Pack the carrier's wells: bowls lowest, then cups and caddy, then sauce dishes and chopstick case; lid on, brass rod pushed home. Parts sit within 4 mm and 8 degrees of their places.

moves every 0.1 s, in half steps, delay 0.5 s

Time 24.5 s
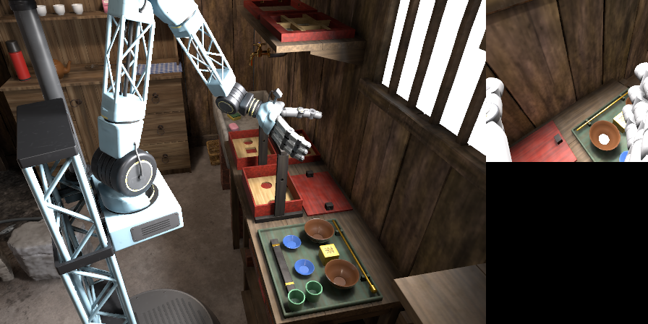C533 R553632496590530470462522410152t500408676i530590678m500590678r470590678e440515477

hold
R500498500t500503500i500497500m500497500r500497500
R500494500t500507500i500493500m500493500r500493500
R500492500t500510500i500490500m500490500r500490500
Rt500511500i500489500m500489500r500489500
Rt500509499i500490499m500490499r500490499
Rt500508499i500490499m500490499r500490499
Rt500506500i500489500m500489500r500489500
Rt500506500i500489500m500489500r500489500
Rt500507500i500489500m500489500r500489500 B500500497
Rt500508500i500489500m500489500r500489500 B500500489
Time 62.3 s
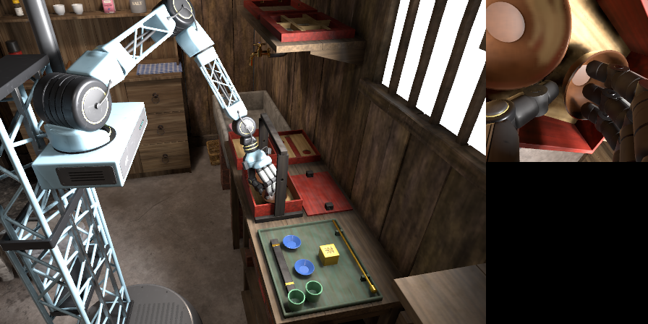C533 R522716525531590470566456439030t500477676i530531678m500530678r470531678e441556563

R429456473
R436472469
R455480477
R476490488
hold
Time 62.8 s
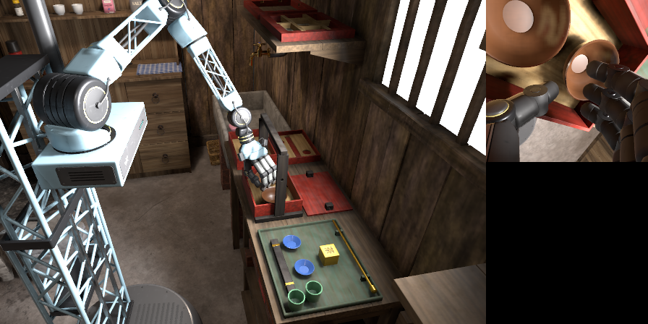C533 R515704526531590470567457439030t500477676i530531678m500531678r470531678e431543563

hold
hold
hold
R491496473504504501500t500491500i500498500m500499500r500499500
R483494444508508500500t500488500i500502500m500502500r500502500
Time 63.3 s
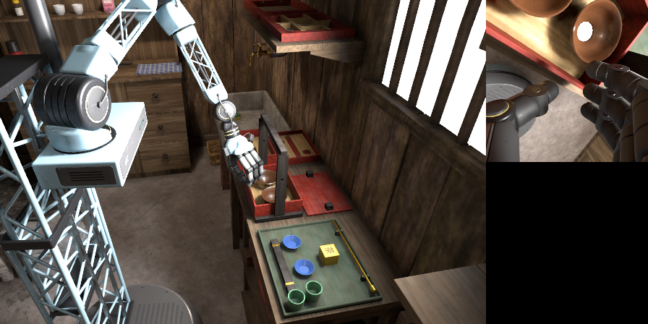C533 R503698521532590470566456439030t500477676i530531678m500531678r470531678e426535561

R484492424510510499500t500485500i500506501m500506500r500506500
R486492423510510499500t500486500i500510501m500509500r500509500
R487492427511512501500t500489500i500509500m500509500r500509500e607450418
R497494426513512501500i500506500e605458412
R507494426515512500500e602466409
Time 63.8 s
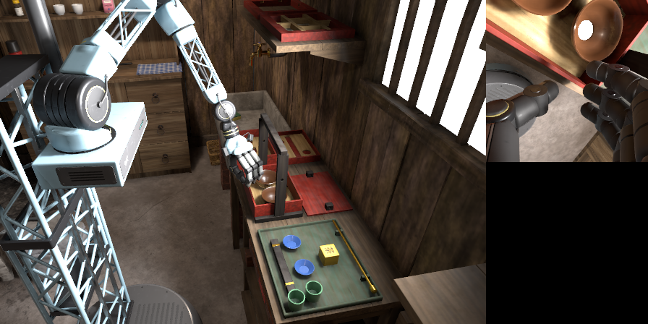C533 R502698518531590470566457438033t500474676i530530678m500530678r470530678e432532558

R514494426515512500500e596472408
R522494428512514499500e593476405
R534496427512514499500e588482402
R545496426514514498500e581486400
R559496426516514498500e576488397
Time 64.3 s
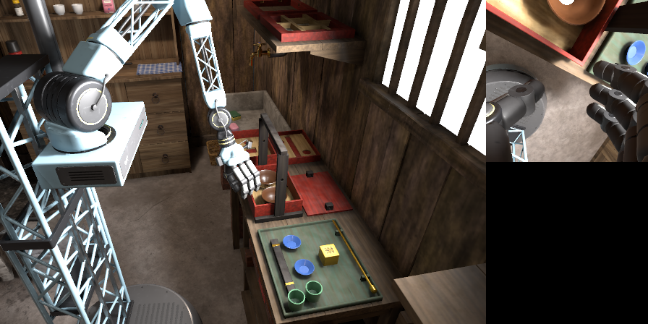C533 R500696500529593477559463428059t500458676i530540678m500540678r470540678e457520538

R574496427518516497500e575490391
R583498432516516498500e569492385
R586498440516514498500e560492383
R586498448514514496500e551494381
R587498452514512496500e547496380
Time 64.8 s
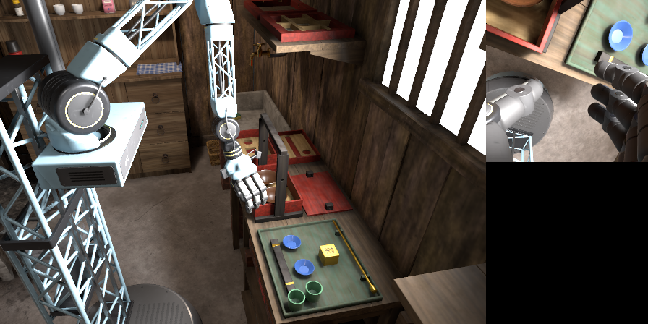C533 R508695482528595484549472418060t500457676i530541678m500541678r470541678e478516514

R589500452514512496500e542500379
R591500451514512496500e536504379
R590500449514514496500
R591500451514514496500
R592500449515514494500
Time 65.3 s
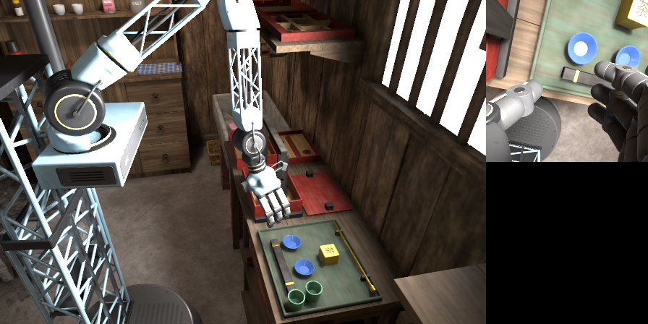C533 R529694467529596493537482409060t500457676i530541678m500541678r470541678e492515485

R592504451515512494500
R591510451514512496500
R571522465512510497500
R544534480
R517532493
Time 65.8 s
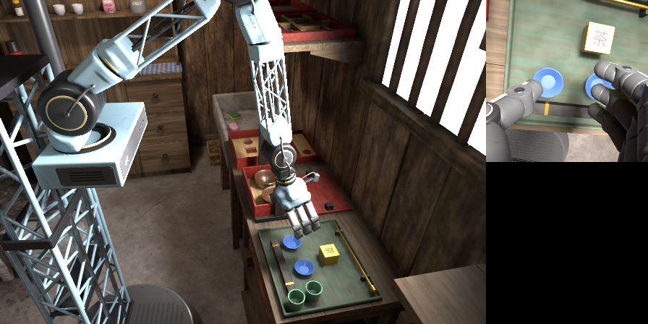C533 R552695455531595500526492404060t500457676i530541678m500541678r470541678e500517456

R506516500501500498500
hold
hold
hold
hold
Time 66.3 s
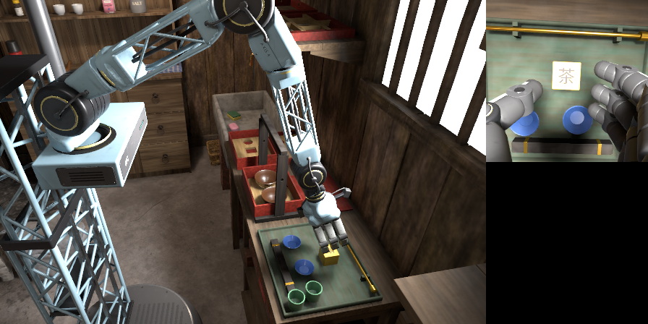C533 R569700446533594506518500402060t500457676i530541678m500541678r470541678e505527437

R501502502
R502522501
R505546503
R507564504
R505564505
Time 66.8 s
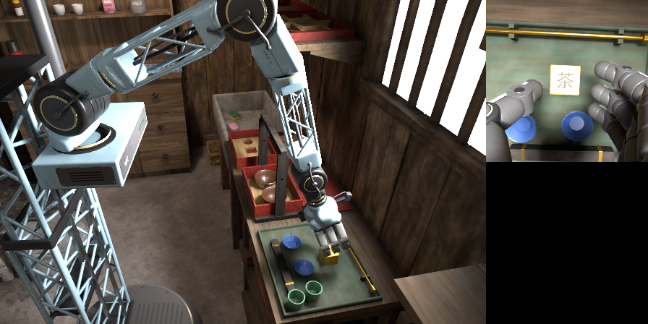C533 R569701446534594506518500402060t500457676i530541678m500541678r470541678e505527437

R505550503
R502536501500500500500
R503518497
R499508498
hold
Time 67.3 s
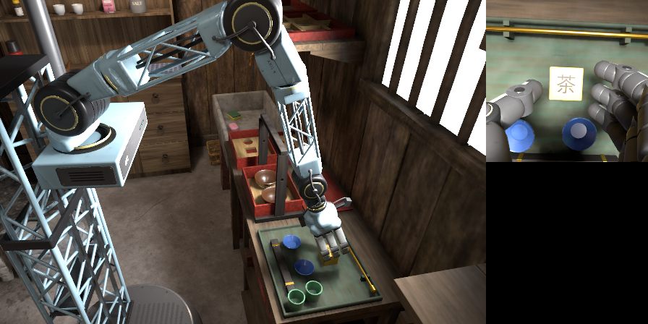C533 R571710447534594507518500402060t500457676i530541678m500541678r470541678e509537438

hold
hold
hold
hold
R499500502
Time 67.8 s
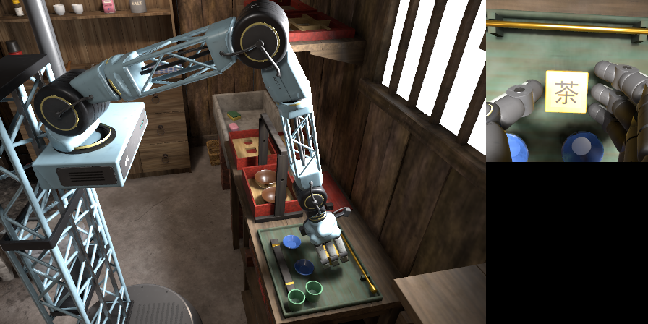C533 R571717447534594507518500402060t500457676i530541678m500541678r470541678e511541438

hold
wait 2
Rt500504500i500496500m500497500r500497500
Rt500505500i500495500m500495500r500495500
Rt500505500i500495500
Rt500505500i500495500m500495500r500495500
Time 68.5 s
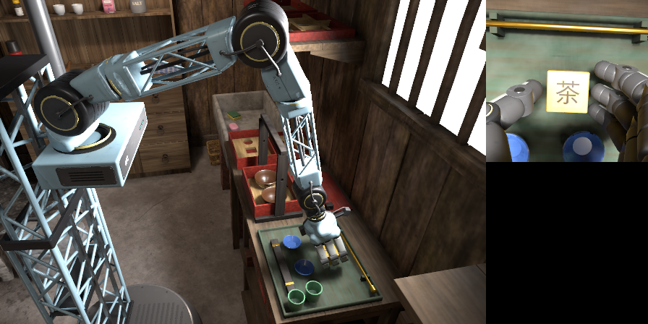C533 R571717447534594507518500402060t500457676i530541678m500541678r470541678e511541438

Rt500505500i500495500m500495500r500495500
Rt500505500i500495500m500495500r500495500
Rt500503499i500499500m500499500r500499500
Rt500508498i500497499m500497499r500498499
Rt500513496i500495498m500494498r500496498
Ri500494498
R498486501t500514496i500492498m500492498r500494499
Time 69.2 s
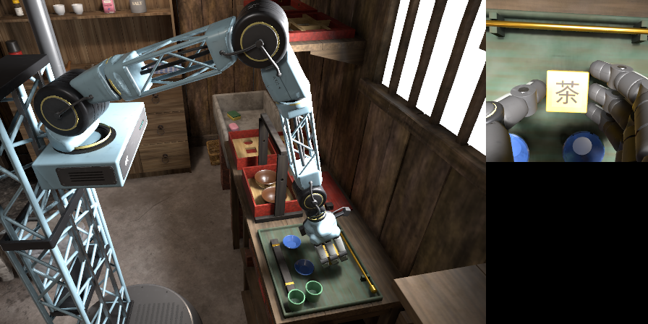C533 R571717447534594507518500402048t500463676i530534678m500535678r470534678e511541438

R495460503t500513497
R477442514m500491498
R446442531r500494499
R420452548e474438559
R407460556e474442573
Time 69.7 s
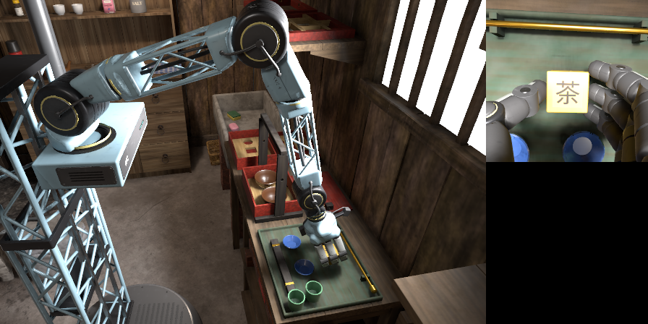C533 R571717447534594507518500402046t500465675i530534678m500535678r470533677e511541438

R402464559e472448576
R399466558e470450574
R401464557e466452575
R401464557
R402466561
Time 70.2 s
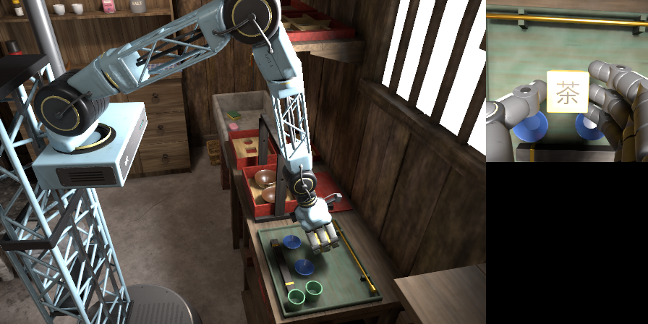C533 R559704454534594507518500402046t500465675i530533678m500535678r470533678e505526448

R403466563
R406468566
R410470574
R416474580
R420476587e445476591
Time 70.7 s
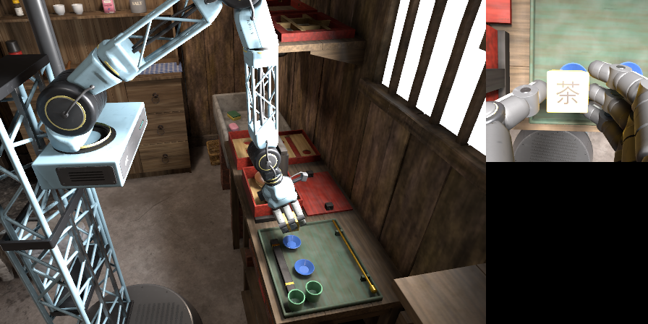C533 R535695468534594506518500402046t500465675i530533678m500535678r470533678e496514467

R428478594e439478597
R433482598e434482596
R443486604e432486595
R450488608e427490592
R459492612e425494590
